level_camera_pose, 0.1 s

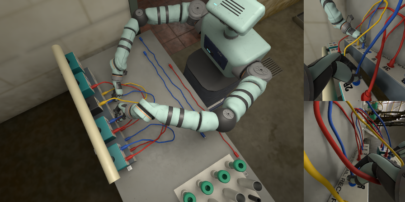R -235 861 319, -57 71 -41, 49 -10 -86, 4, tips 13 27 104, 13 51 105, 5 37 62. L -170 711 171, -55 71 -45, 49 -16 -86, 3, tips 13 -27 105, 13 -50 106, 5 -36 62. Base. Camera 912, -2 94 34, 100 2 0
R441715330443571459549490414004t500500500i500500500m500500500 L457678293445571455549484414003t500500500i500500500m500500500 B500500500

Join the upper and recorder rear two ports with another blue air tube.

R441715329443571459549489414002t500503500i500495499 L457678293445571456549484414000t500497499i500501500m500500501
